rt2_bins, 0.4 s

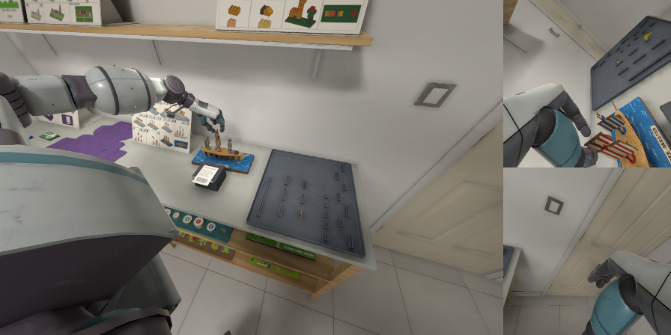R 648 -246 496, 0 0 -100, 100 0 0, 119, tips 21 -14 152, 30 130 154, 6 130 155. L 542 716 197, 30 9 -95, -69 71 -15, 9, tips 21 -37 153, 23 -79 155, 9 -54 87. Base. Head 48 44. Camera 174 61 641, 49 53 -69, 74 -68 0

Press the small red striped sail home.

0 128 128 128 128 128 128 0 128 128 128 128 128 128 128 128 128 128 128 134 128 128 128 236 128 128 128 128 128 128 128 128 130 128 128 128 128 128
